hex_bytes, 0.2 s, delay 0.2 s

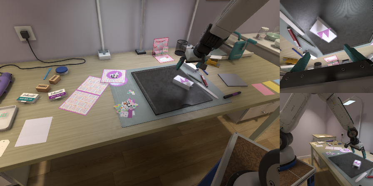R 279 406 696, -11 89 44, -97 0 -24, 110. Camera 532, 3 66 75, 100 -5 0

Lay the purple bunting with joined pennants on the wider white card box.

8017FF7CB800800800000
